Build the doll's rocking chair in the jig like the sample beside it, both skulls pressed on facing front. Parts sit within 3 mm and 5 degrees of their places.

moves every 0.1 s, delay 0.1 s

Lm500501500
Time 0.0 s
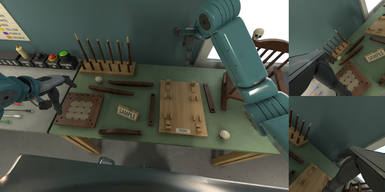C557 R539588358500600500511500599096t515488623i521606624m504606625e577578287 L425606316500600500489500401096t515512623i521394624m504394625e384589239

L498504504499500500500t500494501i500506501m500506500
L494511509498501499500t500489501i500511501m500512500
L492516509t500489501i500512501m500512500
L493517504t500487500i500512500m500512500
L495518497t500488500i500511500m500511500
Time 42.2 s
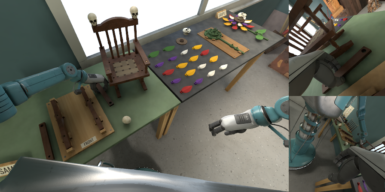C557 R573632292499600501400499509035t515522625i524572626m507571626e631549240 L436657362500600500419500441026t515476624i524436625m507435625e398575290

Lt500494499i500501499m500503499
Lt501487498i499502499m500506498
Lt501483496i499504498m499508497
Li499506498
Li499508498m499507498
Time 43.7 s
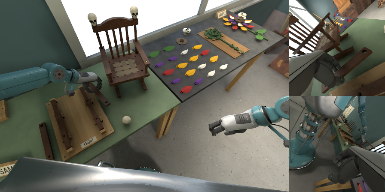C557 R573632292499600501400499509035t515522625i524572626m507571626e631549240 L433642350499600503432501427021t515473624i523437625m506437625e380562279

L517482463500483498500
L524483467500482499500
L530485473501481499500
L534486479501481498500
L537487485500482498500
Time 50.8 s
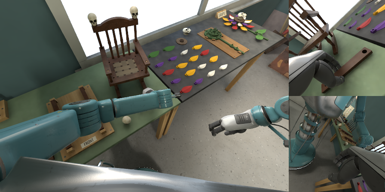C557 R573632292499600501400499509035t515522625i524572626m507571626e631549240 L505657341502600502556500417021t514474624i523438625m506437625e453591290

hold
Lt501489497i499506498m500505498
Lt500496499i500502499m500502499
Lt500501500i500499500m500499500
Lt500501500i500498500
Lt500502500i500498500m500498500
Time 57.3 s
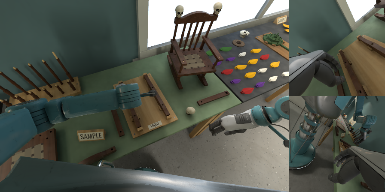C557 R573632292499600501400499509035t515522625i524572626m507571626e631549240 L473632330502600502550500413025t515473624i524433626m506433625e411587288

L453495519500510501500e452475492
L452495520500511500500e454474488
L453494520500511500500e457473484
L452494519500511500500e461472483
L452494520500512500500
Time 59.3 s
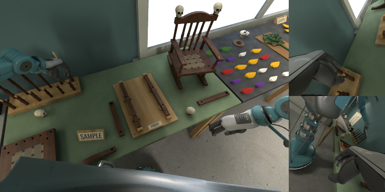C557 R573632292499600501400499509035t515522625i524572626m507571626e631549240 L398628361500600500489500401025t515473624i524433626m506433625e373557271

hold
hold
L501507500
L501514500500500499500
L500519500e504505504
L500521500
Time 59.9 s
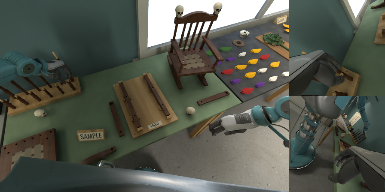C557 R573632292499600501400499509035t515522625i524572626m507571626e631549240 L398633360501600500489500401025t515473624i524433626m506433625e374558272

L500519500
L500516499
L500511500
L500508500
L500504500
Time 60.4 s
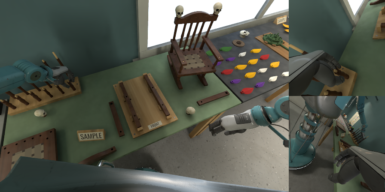C557 R573632292499600501400499509035t515522625i524572626m507571626e631549240 L398641361501600500489500401025t515473624i524433626m506433625e376562274

hold
hold
Lt500496500i500504500m500503500
Lt500494500i500506500m500505500
Li500507500m500505500
Lt500495500i500507500m500505500
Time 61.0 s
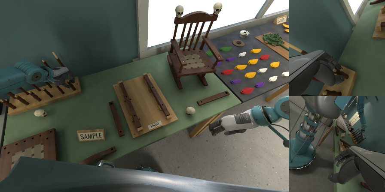C557 R573632292499600501400499509035t515522625i524572626m507571626e631549240 L399641360501600500489500401016t515468625i524438626m506437625e376562274

Lt500495500i500507500m500505500
Lt500495500i500507500m500505500
Lt500498499i500503499m500501499
Lt501497499m500501499
L500501500
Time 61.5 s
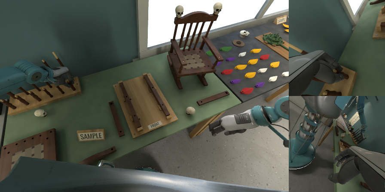C557 R573632292499600501400499509035t515522625i524572626m507571626e631549240 L399641360501600500489500401010t515467625i524443626m506440625e376562274

hold
hold
hold
L500492500
L500484500
L501478500
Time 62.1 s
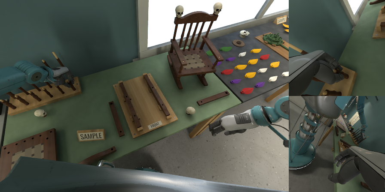C557 R573632292499600501400499509035t515522625i524572626m507571626e631549240 L399640360501600500489500401010t515467625i524443626m506440625e376562273

L503477500
L510481500
L520486500
L535492500
L547496500
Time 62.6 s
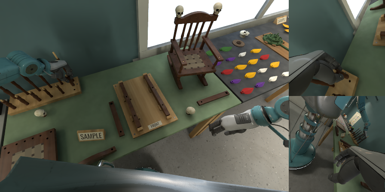C557 R573632292499600501400499509035t515522625i524572626m507571626e631549240 L405629361501600500489500401010t515467625i524443626m506440625e375559274

L553498500
L554498500e517512519
L555497500e519511521
L555496500
L555496500
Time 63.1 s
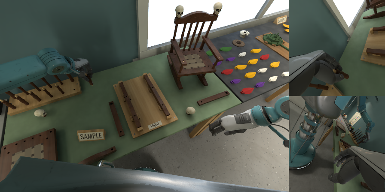C557 R573631292499600501400499509035t515522625i524572626m507571626e631549240 L433628361500600500489500401010t515467625i524443626m506440625e384565283

L554496500
L554497500
L555497500
L555499500e537509521
L554500500
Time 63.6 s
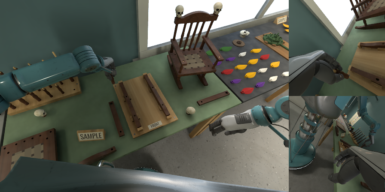C557 R573631292499600501400499509035t515522625i524572626m507571626e631549240 L462626361501600500489500401010t515467625i524443626m506440625e402572294

L554500500
L555499500
L555498500
L554498500e547500511
L550500500e545498509
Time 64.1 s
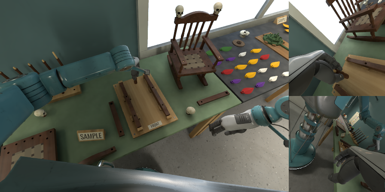C557 R573631292499600501400499509035t515522625i524572626m507571626e631549240 L492626361500600500489500401010t515467625i524443626m506440625e426575302

L545502500
L531506500
L517508500
L507510499
L502508500
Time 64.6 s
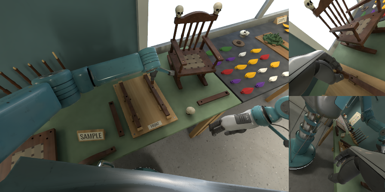C557 R573632292499600501400499509035t515522625i524572626m507571626e631549240 L508628361500600500489500401010t515466625i524443626m506440625e439576303

L500504500
hold
hold
L500500500
L500501500
L501503500
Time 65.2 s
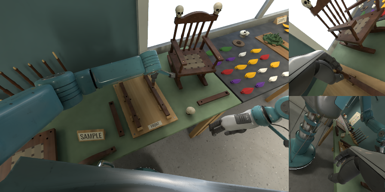C557 R573632292499600501400499509035t515522625i524572626m507571626e631549240 L509630361501600500489500401010t515466625i524443626m506440625e440577303

L501505501500500501500
L501507501499500502500
L500507501499500503500
L500506500
L500506500
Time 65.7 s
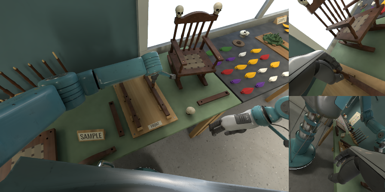C557 R573632292499600501400499509035t515522625i524572626m507571626e631549240 L509633361498600499489499401010t515466625i524443626m506440625e443577302

L500506500
L500506500
L500506500
L500506500
hold
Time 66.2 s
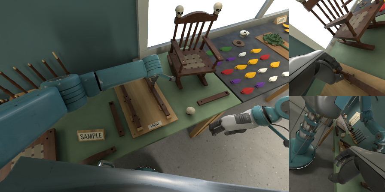C557 R573632292499600501400499509035t515522625i524572626m507571626e631549240 L509636361497600499489499401010t515466625i524443626m506440625e444578302

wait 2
Lt500498500m500501500
Lt499500500i500500501m500501500
Lt500501500i500499500m500499500
Lt500502500i500498500m500498500
Lt500502500i500497500m500497500
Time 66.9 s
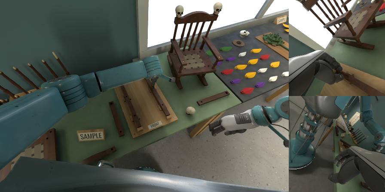C557 R573632292499600501400499509035t515522625i524572626m507571626e631549240 L509636361497600499489499401012t515468625i524443626m506439626e444578302

Lt500503500i500496500m500496500
Lt500507500i500490500m500492500
Lm500495500
hold
hold
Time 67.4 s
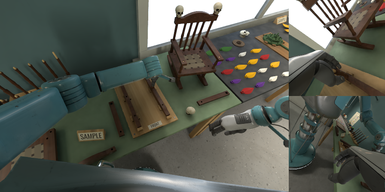C557 R573632292499600501400499509035t515522625i524572626m507571626e631549240 L509636361497600499489499401028t515475625i524432626m506432626e444578302

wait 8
L500499500
L500498500
L500493500
L500487500
L500479500
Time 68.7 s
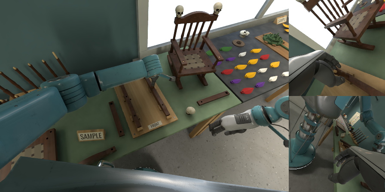C557 R573632292499600501400499509035t515522625i524572626m507571626e631549240 L509633361497600499489499401028t515475625i524432626m506432626e443577302

L499473500e494489507
L496474499e491489507
L489480499500499500500e487493505
L478488498500498500500e477498501
L464493496500498500500e465500498
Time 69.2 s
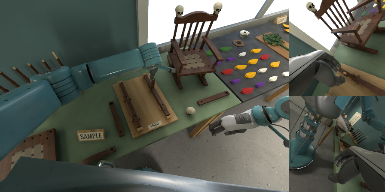C557 R573632292499600501400499509035t515522625i524572626m507571626e631549240 L506622361498600500490499401028t515475625i524432626m506432626e439574305

L454497494500498500500e456501494
L449500494500498500500
L447503494499498500500t500499500i499501500m500501500
L447503494499497500500
L447502494500497500500
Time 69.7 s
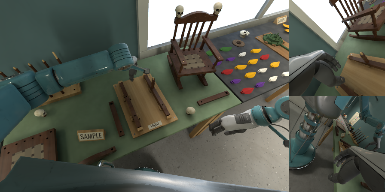C557 R573632292499600501400499509035t515522625i524572626m507571626e631549240 L478622357498600500494499400027t515475625i524432626m506433626e412574299

L447501493500497500500e455491481
L447500494
L447500494499498500500
L447500494500497499500
L447499494500497499500
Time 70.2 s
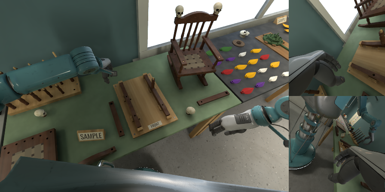C557 R573632292499600501400499509035t515522625i524572626m507571626e631549240 L449622354499600500499500400027t515474625i523432626m506433626e389569287

L446500494500497500500
L446501494500497500500
L447501494
L447501494500498500500
L447502493500497500500
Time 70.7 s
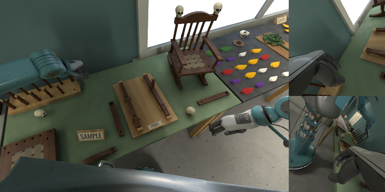C557 R573632292499600501400499509035t515522625i524572626m507571626e631549240 L424622351499600500503500400027t515474625i523432626m506433626e377561275

L447502494500497500500
L447502494500497500500
L446502494500497500500
L447501494500497500500
L447500494
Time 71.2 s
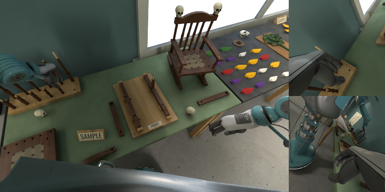C557 R573632292499600501400499509035t515522625i524572626m507571626e631549240 L395623347500600500508500400027t515474625i523432626m506433626e368551262

L447500493500498500500
L446500493500497500500
L448501494500497500500
L451504494500497500500
L461507495
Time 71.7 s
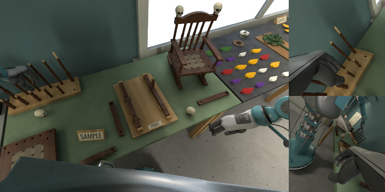C557 R573632292499600501400499509035t515522625i524572626m507571626e631549240 L365624343500600500513500401027t515474625i523432626m506433626e365543255

L475509497500499500500
L487510499
L495508500
L499505500
L500502500500499500500
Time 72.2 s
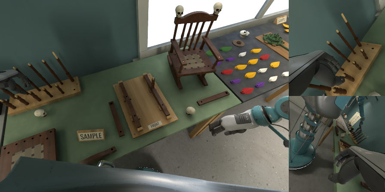C557 R573632292499600501400499509035t515522625i524572626m507571626e631549240 L357628343500600500514500401027t515474625i523432626m506433626e365545256

hold
hold
L500500500
L500504500
L500510500
L500516500
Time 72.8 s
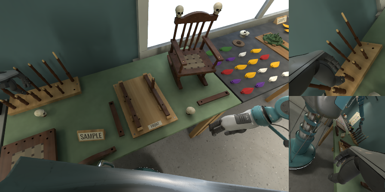C557 R573632292499600501400499509035t515522625i524572626m507571626e631549240 L357629343500600500515500401027t515474625i523432626m506433626e365546256

L500520500
L500520499500500501500
L500518500
L500514500e503505506
L500510500
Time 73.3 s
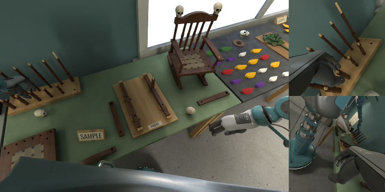C557 R573632292499600501400499509035t515522625i524572626m507571626e631549240 L357639342500600500515500401027t515474625i523432626m506433626e367551259

L500505501
hold
hold
Lt500495500i500505500m500503500
Lt500493500i500507500m500506500
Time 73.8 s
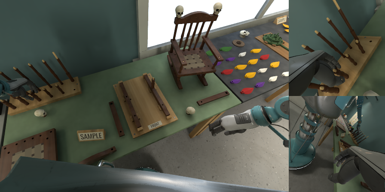C557 R573632292499600501400499509035t515522625i524572626m507571626e631549240 L357641343500600500515500401025t515473625i523433626m506433626e367552260

hold
Lt500493499i500507499m500506499
Lt500494499i500507499m500506499
Lt500494500i500506500m500505500
Lt500498499i500501500m499500500
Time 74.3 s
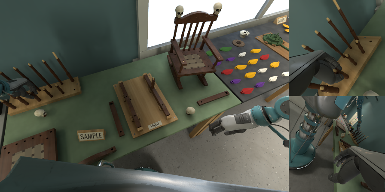C557 R573632292499600501400499509035t515522625i524572626m507571626e631549240 L357641343500600500515500401010t515467625i524442626m507441625e367552260

Lt501497498i500500499m500500499
hold
hold
Lt500497500
hold
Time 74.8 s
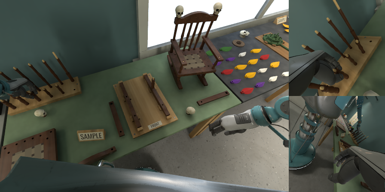C557 R573632292499600501400499509035t515522625i524572626m507571626e631549240 L357641343500600500515500401010t515466624i524441625m507440625e367552260

hold
L500492500
L500484499
L501479499
L504479499
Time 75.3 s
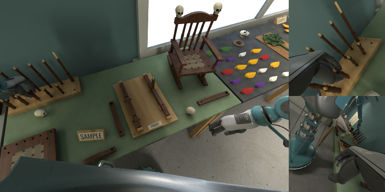C557 R573632292499600501400499509035t515522625i524572626m507571626e631549240 L357636342499600500515500401010t515466625i524441625m507440625e366548258

L510481497
L519485493
L532490489
L543494486499500500500
L549497486
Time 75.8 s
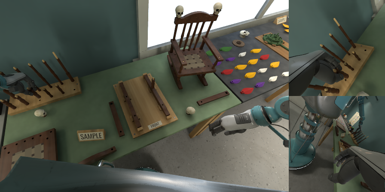C557 R573632292499600501400499509035t515522625i524572626m507571626e631549241 L371629338499600500515500401010t515466625i524441625m507440625e364542254

L552498488
L552499491
L552500494
L553500497
L553499500
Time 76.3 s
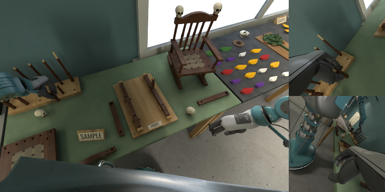C557 R573632292499600501400499509035t515522625i524572626m507571626e631549240 L398628334499600499515500401010t515466625i524441625m507440625e365546256

L553498501
L553498502
L553498502e516526526
L553498501e519526528
L553498500e523527528
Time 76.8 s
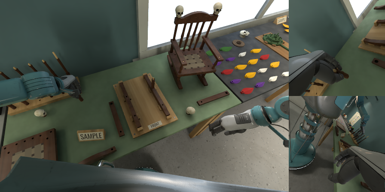C557 R573632292499600501400499509035t515522625i524572626m507571626e631549240 L427626335499600500515500401010t515466625i524441625m507440625e373559269

L553499498
L553499498
L553500498
L552500499
L552500499e541521526
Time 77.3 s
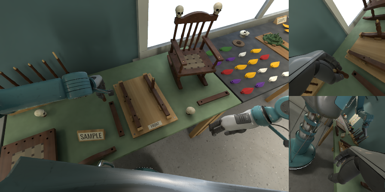C557 R573632292499600501400499509035t515522625i524572626m507571626e631549240 L455626334499600499515499401010t515466625i524441625m507440625e390575283

L553500498e544518525
L553500499e547516521
L553500499e549514518
L553500499501500500500e549511516
L553499500e550508513
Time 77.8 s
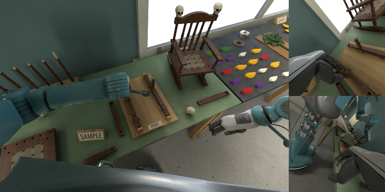C557 R573632292499600501400499509035t515522625i524572626m507571626e631549240 L483626334499600500515500401010t515466625i524441625m507440625e415583294

L553498500e551505510
L553498499e551502507
L552499499e550500505
L550502499e548499501
L545505499e544498498
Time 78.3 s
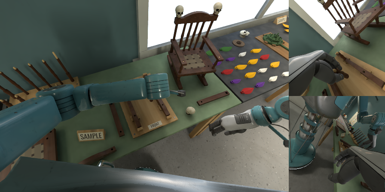C557 R573632292499600501400499509035t515522625i524572626m507571626e631549240 L511626333499600500515500401010t515466625i524441625m507440625e443584298

L532507499
L518509499
L508509500
L503507500
hold
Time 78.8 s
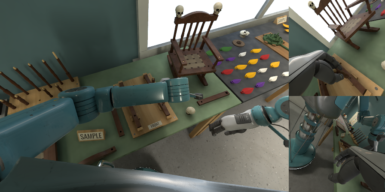C557 R573632292499600501400499509035t515522625i524572626m507571626e631549240 L521630333499600500515500401010t515466625i524441625m507440625e453584296

hold
hold
L500504501
L500508501499500500500
L500508501
L500507501
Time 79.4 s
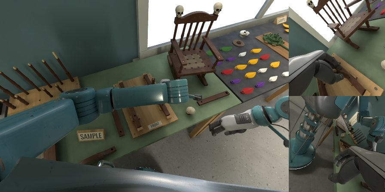C557 R573632292499600501400499509035t515522625i524572626m507571626e631549240 L521632333499600499515500401010t515466625i524441625m507440625e453584296

L500506500
L500506499
L500506500
L500506500
hold
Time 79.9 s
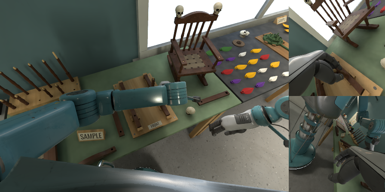C557 R573632292499600501400499509035t515522625i524572626m507571626e631549240 L521636334499600499515499401010t515466625i524441625m507440625e453586295

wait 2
Lt500498500m500501500
Lt500501500i500501500m500501500
Li500499500m500499500
Lt500502500i500498500m500498500
Lt500502500i500497500m500497500
